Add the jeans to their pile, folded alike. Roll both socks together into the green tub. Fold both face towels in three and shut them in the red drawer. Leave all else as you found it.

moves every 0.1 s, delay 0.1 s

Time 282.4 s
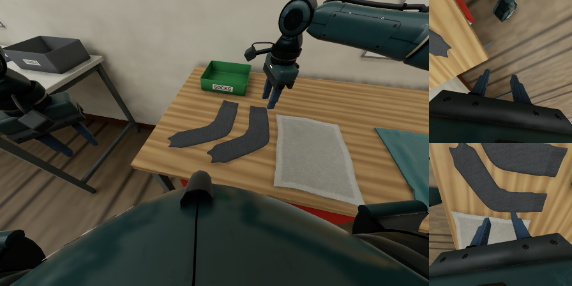C552 R544575352500600500492500600044e603524305 L417575307500600500420500439045e368528251 E495552

hold
hold
hold
R502506507500502500500 L518506504500501500500
R504512514500503501500 L535511508500503500500
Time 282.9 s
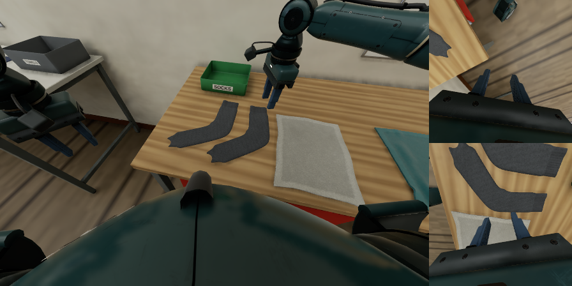C552 R544575352500600500492500600044e603524305 L417576307500600500420500439045e368529251 E495552

R505515518500504501500 L543514511500504500500
R505514517500504501500 L543514511500504500500
R504514516500504500500 L543514510500504500500
R504514517500504500500 L542513510500503499500e523492539
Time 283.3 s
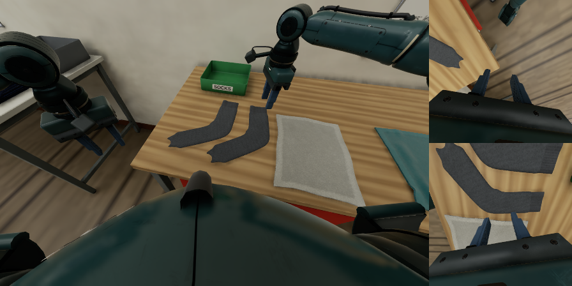C552 R546581358499600500498500600044e602527307 L434581311500600500418500443045e373525267 E495552

R504514517500504501500 L543513510500503499500
R505513517501504501500 L542513511501503500500
R504513517501504501500 L542514510501504500500
R504514517500504501500 L542514510500504499500
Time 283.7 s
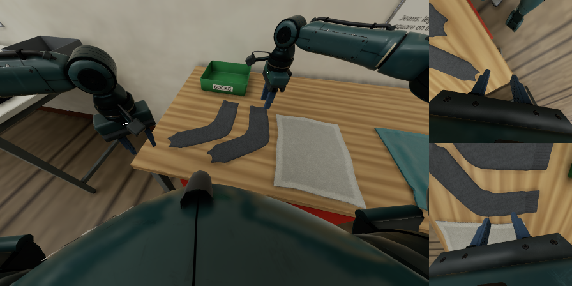C552 R548587366498600500504500600044e598530310 L454587316499600500415499448045e388523288 E495552

R504513516500504501500 L542513510500504499500e534501531
R504513516501504500500 L543513511500503500500e538500530
R505513516501504500500 L542513511500503500500
R504514517500504501500 L542514510500504499500
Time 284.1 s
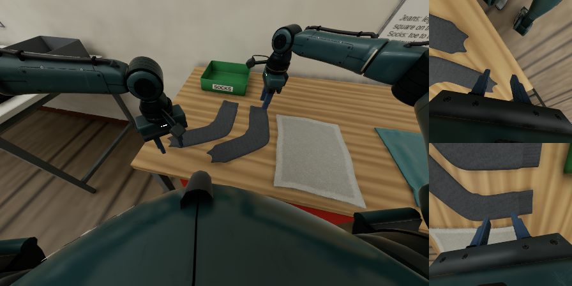C552 R549592373497600500510500600044e596533312 L470592320500600500412499452045e400524298 E495552

R504514517500504501500 L542513510501504499500
R504513516500504501500 L542513510501503500500
R505513516501504501500 L542513510500503500500e542509516
R504513517501504500500 L542513510500504499500e542509513
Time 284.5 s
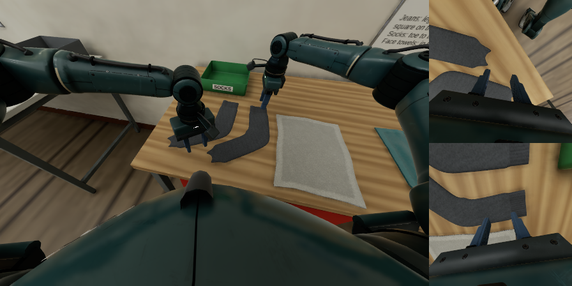C552 R551598380496600500516500599044e591536314 L488598324500600500410500457045e417528307 E495552

R504514517500504500500 L541513510501504499500e541510510
R503513515500504501500 L539513509501503500500e539509507
R503508509 L525508506
hold
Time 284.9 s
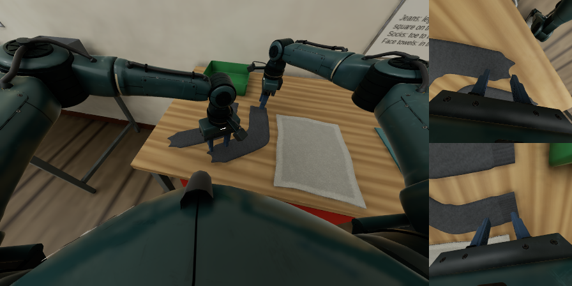C552 R553605387494600501522501598044e584540317 L508604329499600500408499462045e437532312 E495552

L499499500500500499500
hold
R500503501 L500503501
R500518501 L501518502
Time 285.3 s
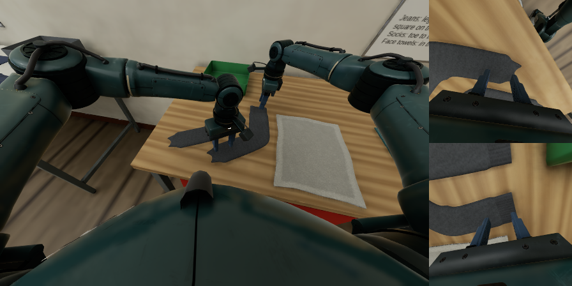C552 R553605387494600501522500598044e584540317 L508604329500600500408500462045e437532312 E495552

R500531500 L501531503
R501527500e495510502 L500526503
R500513500 L500513501
R499505500 L500506500
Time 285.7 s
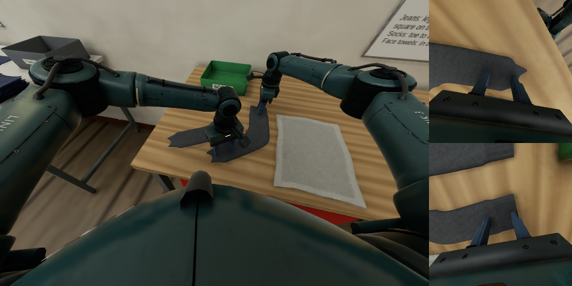C552 R553614388495600501522500598044e582545317 L508614330500600500408500462045e438538312 E495552

R500505500 L500506500
R500504500
hold
hold
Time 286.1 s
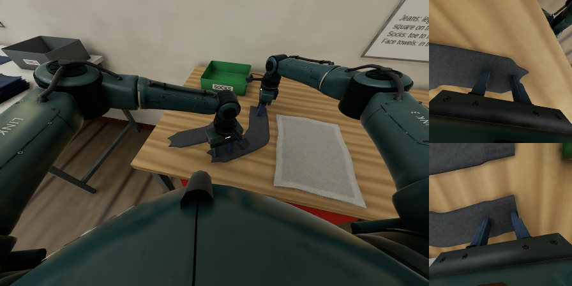C552 R553615388494600501522500598044e582545318 L508615330500600500408500462045e439539313 E495552

R500503498500500500490 L502503501500500500490
R499503495500500500490 L505503502500500500490
R499503494500500500490 L506503502500500500490
R499503494499500500490 L505503502500500500490
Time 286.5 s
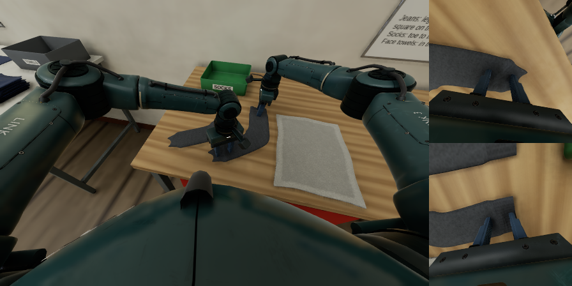C552 R553615387495600502522500598034e583545318 L509615331500600500408500462036e440539313 E495552

R499503494499500500490 L506503503500500500490
R499503494500500500490 L506503503499500500490
R499503494500500500490 L506503502499500500490
R499503494500500500492 L506502502
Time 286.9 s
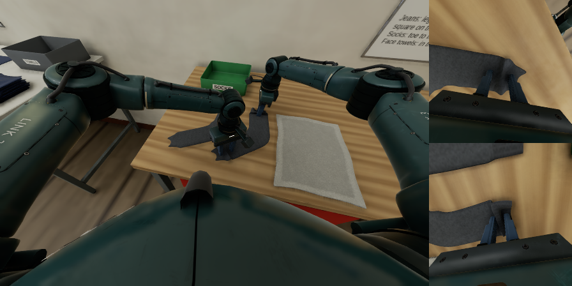C552 R552615385495600502522500598015e586544317 L511615332500600500408500462035e442540313 E495552

R500503496499500500494 L503502501500501500490
R500503498 L501503500500501500490
L500503500500500500490
L500502500500500500492
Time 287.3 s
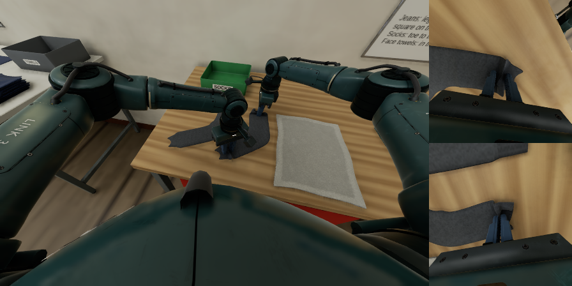C552 R552615383495600501522500598004e587544316 L513615332500600500407500462015e443540313 E495552

L500503500500500500492
L500503500500500500495
hold
hold
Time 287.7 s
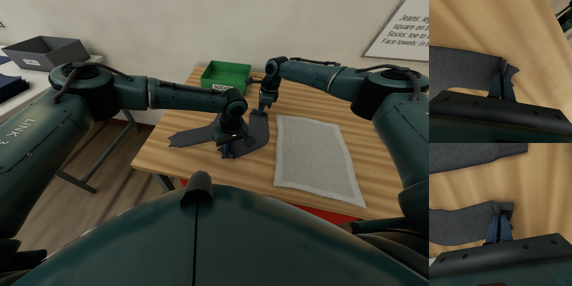C552 R552615383495600501522500598004e587544316 L513615332500600501407501462004e443540313 E495552

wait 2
R499496498 L498495499499500500490
R498488498 L496488499e496490501
R497482498 L496483498
R496480497500500501500 L496481498
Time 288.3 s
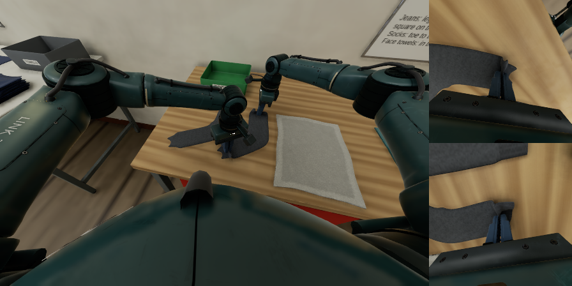C552 R551613382495600501522500598004e587544316 L512612332501600500407500462004e442539312 E495552

R495480498500501501500 L494480499500501501500
R493478499501501501500 L492478499
R492477498 L490477499500501500500
R491476498500500502500 L490477499500501500500
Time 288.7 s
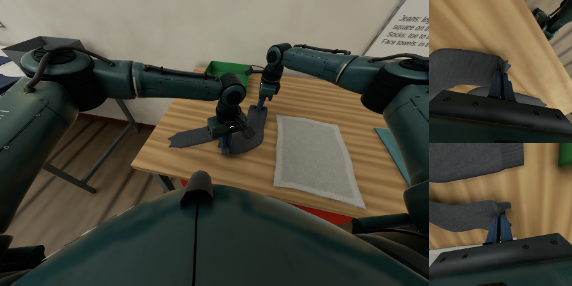C552 R549604381494600502523500597004e589540315 L509603331500600500407500463004e439534312 E495552

R489478499500501503500 L488478500500501500500
R488480499 L486479501500502500500e485485496
R487480499501501502500e497488501 L484480501
R486480499501501502500e497488500 L485481501500502501500
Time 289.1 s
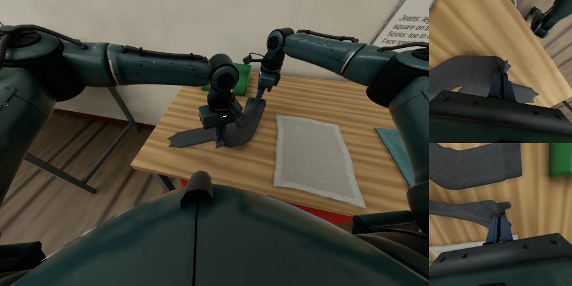C552 R544594381491600502524500597004e589535315 L504593331500600500406501466004e433528311 E495552

R487485500500501502500 L485486502
R487492500500500503500 L485491503500502500500
R487495501501501503500 L485495503499502500500
R488495501501501502500 L487495502
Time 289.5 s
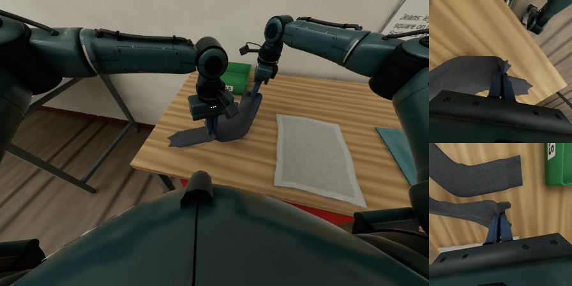C552 R539588381487599503525500597004e587532316 L497587332500600500405500468004e427524309 E495552

L492497501500501500500
R498499500
R500500500
L500500500
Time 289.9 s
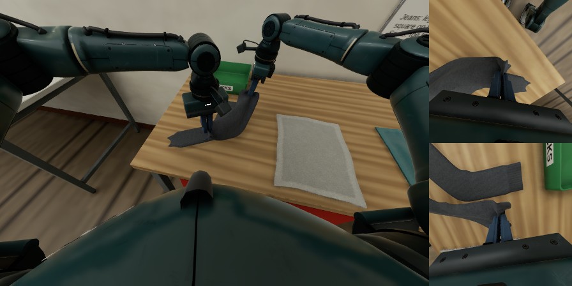C552 R536586381486599504525500597004e586531316 L495586332500600500405500469004e424523309 E495552

hold
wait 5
R494500502502501502500 L492500504499501502500
R488500504505502504500 L484500508499502504500
R486501505506502504500 L480500510499502504500
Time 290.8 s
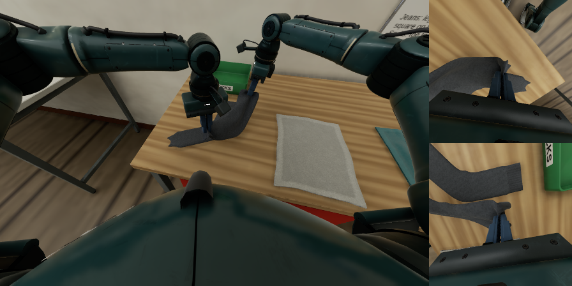C552 R534586382484599506526498596004e586532316 L492586333498600499405498470004e423523308 E495552

R486501504506502504500 L479500510499502505500
R485500504506502505500 L480500509499502505500e497496499
R486501505507502504500 L481502509499502505500e497496499
R488507507507501502500 L484508509498501506500
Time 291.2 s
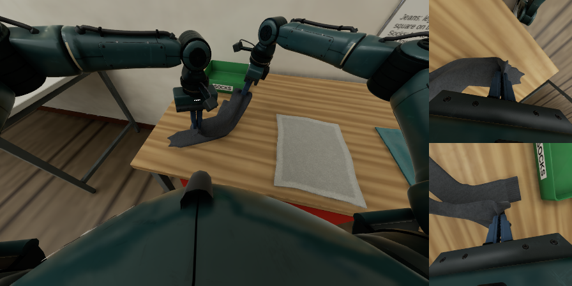C552 R529587383479597514529492595004e587533316 L485587337492600498404492473004e421523308 E495552

R490515508506500500500 L488515509498500507500
R492519510506500498500 L491518509498500507500
R492519510507500497500 L490519508499500507500
R491518510506500498500 L490519508499500506500
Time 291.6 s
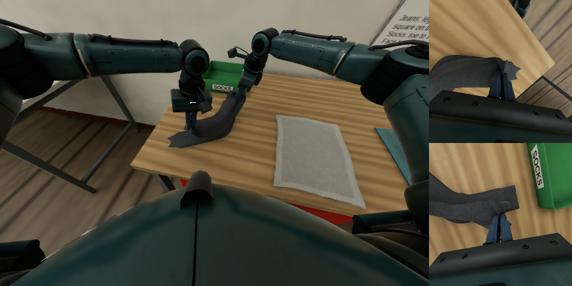C552 R524593387478595524530483594004e586536316 L479592341483598495405482474004e423526309 E495552

R491518510505500499500 L490519508499500505500
R492519511505500499500 L490519509499500504500
R492518510504500498500 L490518508499500504500
R493517507502500499500 L492517507
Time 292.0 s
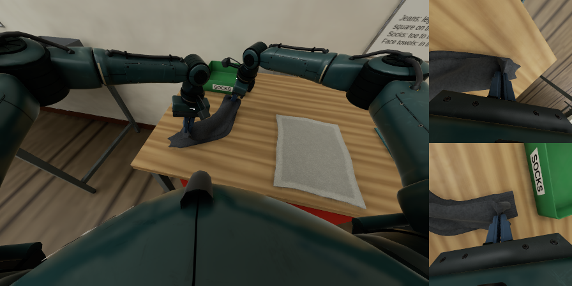C552 R521601391481593531530475592004e581539318 L475600344476597493407475474004e426530310 E495552

R495515505500500500500 L495515505500500499500
R496515504498500501500 L496515504501500497500e495504499
R496514504497500501500 L496515504501500497500e495505499
R497513502494500502500 L499512503502500494500
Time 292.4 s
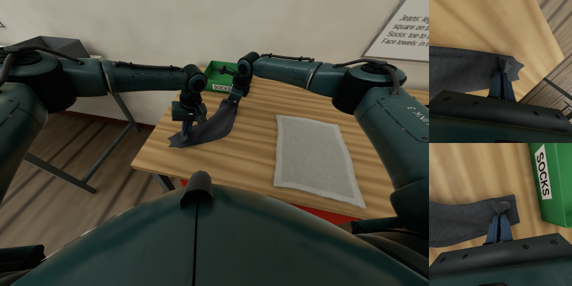C552 R518607394481593532530475592004e577543319 L472607347476597493407475474004e425533310 E495552

R499511499490500503500 L501510501503500490500
R500510498488500504500 L502509500503500487500
R499508497489500504500 L502508501503500488500
R499505498493500502500 L502505501502500493500
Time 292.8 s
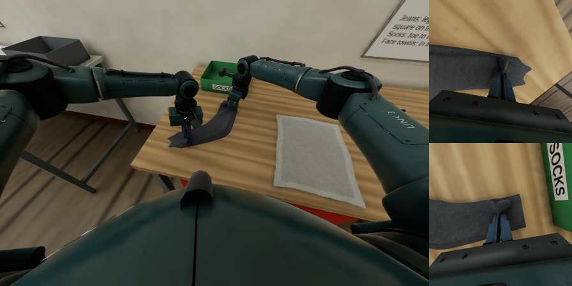C552 R517613394476596517530490595004e568548320 L472613348491600497404490473004e417538308 E495552

L501502500501500497500
hold
hold
hold
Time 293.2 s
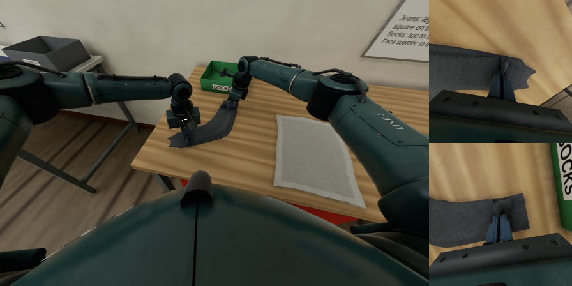C552 R517614393475596513530495595004e567549321 L472614348495600499404495473004e416538307 E495552

hold
R501500500
hold
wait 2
R502502499497500501500 L502502498501500497500
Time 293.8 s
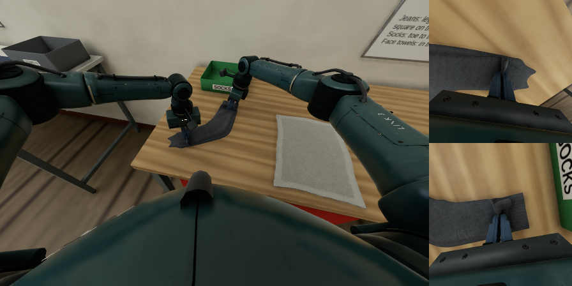C552 R517614393475596513530494595004e567549321 L472614348495600499404495473004e416538307 E495552

R504504498495500502508 L503504497501500495510
R503504499496500502500 L500504497501500496508
R502502503498500501514 L496502498500500498516
R502501505 L495501498
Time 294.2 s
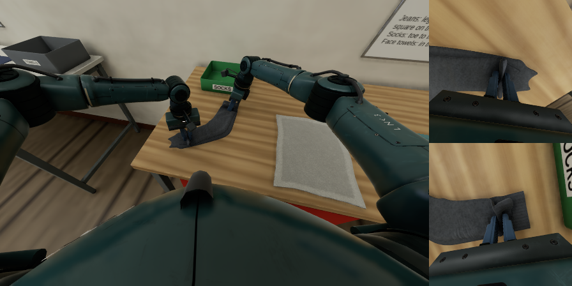C552 R518615393473596509530500595016e564550321 L472615347500600500404500473012e412539306 E495552

R502501505500500499516 L494501498500500500524
R502501506 L494501498
R502501507500500500516 L494501499500500500518
R501501507 L494501499
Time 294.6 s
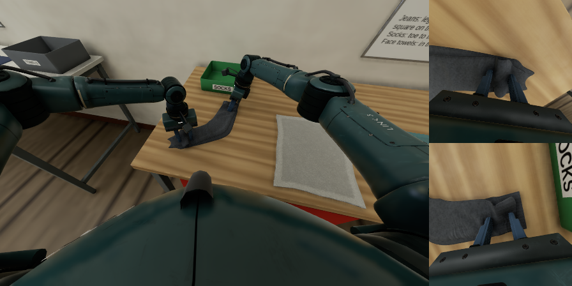C552 R519615395474596509530500595036e560550321 L470615346500600500404500473036e411539305 E495552

R501501505 L494501498
R501501503
R501500502 L498499500
R501491501 L498491500
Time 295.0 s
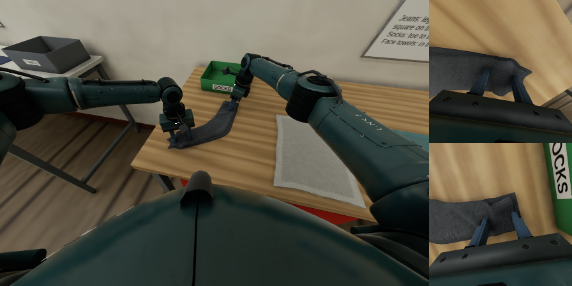C552 R520615397473596508530500595048e554550321 L468615345500600500404501473048e409539305 E495552

R501482500 L497482499
R503479495 L495478498
R505480489e537486500 L492480498e493485497
R508482486 L491482498
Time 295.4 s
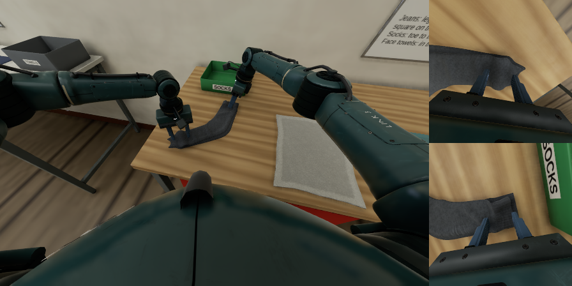C552 R520609397474596509530500595048e560547321 L467609345500600500404500473048e407536303 E495552

R508484486 L492483498
R504490491 L495490499
R501496496 L498497500
hold
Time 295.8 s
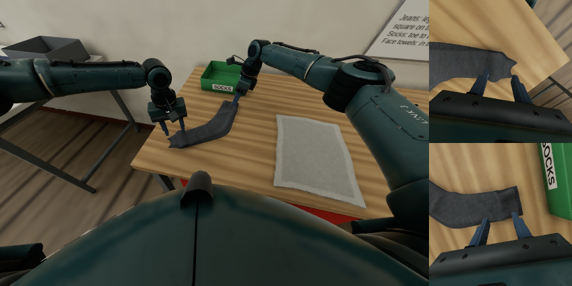C552 R523602391474596509530500595048e573542320 L464602344500600500404500473048e404532302 E495552

L500500500
L499501500
L496510500501498499500
L491519500501496497500
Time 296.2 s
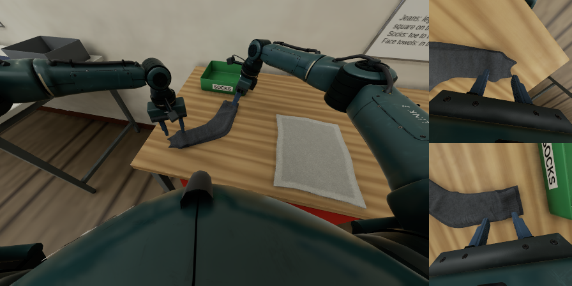C552 R523602391474596508530500595048e573542320 L463602344501600500404501473048e404532301 E495552

L489524500501494495500
L490522500501494495500
L494517500
L498512500501499499500
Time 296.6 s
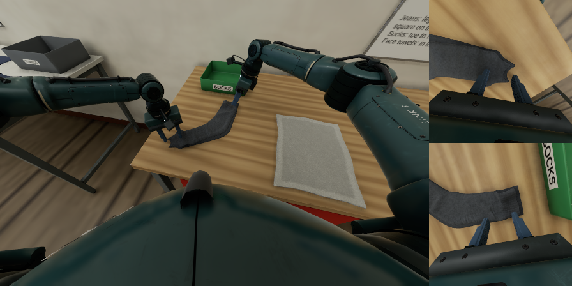C552 R523602391474596508530500595048e573542320 L459612344506600502406507466048e399537299 E495552

L499509500
L500508500
L500505500
hold
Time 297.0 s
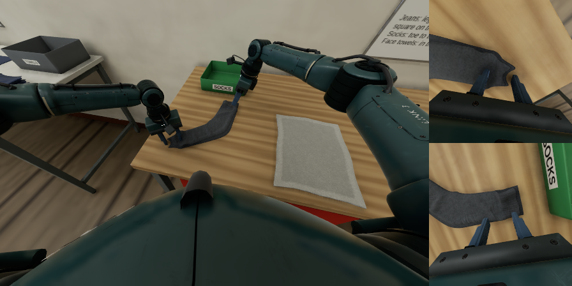C552 R523602391474596508530500595048e573542320 L459615344507600503406507465049e398539298 E495552

hold
L502503501500500499488
L505503502500500498476
L507503502501500497500
L507503502501500497476
